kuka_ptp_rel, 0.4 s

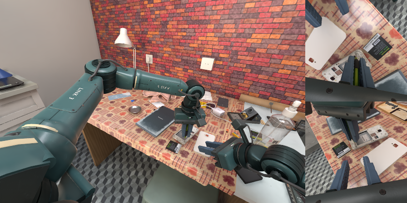R joints 65 29 -75 108 -120 44 11, 472 72 76, 33 75 -58, 92 -40 0, 30. L joints 102 34 -109 89 -80 77 -96, 511 162 59, 2 0 -100, -52 86 -1, 11. Torso joints 251. Base. Head 35 30. Camera 103 52 454, 71 49 -51, 57 -82 0

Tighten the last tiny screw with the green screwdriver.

R: PTP_REL {A1 0.04, A2 -0.01, A3 0.02, A4 0.02, A5 0.01, A6 0.05, A7 0.03}
L: PTP_REL {A1 -1.95, A2 0.52, A3 2.91, A4 -0.22, A5 -1.54, A6 1.83, A7 -47.75}
L: GRIP(0.0)
